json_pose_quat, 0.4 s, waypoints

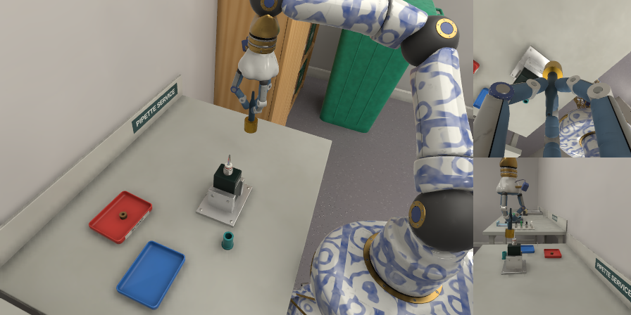R 482 -183 1014, 0 -1 -100, -99 -17 0, 11, tips 0 -15 144, 11 6 143, -11 6 144. Base. Camera 319 432 1433, 21 -69 -69, -93 -37 9
{"arm": {"position": [0.482, -0.183, 1.014], "rotation": [0.003, 0.764, -0.646, 0.004], "gripper": 0.011, "thumb": [0.000, -0.015, 0.144], "index": [0.011, 0.006, 0.143], "middle": [-0.011, 0.006, 0.144]}, "base": [0.000, 0.000, 0.000]}

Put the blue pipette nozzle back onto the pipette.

{"arm": {"position": [0.493, -0.103, 1.034], "rotation": [0.003, 0.776, -0.631, 0.001], "gripper": 0.000, "thumb": [0.000, -0.007, 0.141], "index": [0.001, 0.001, 0.138], "middle": [-0.001, 0.001, 0.138]}}
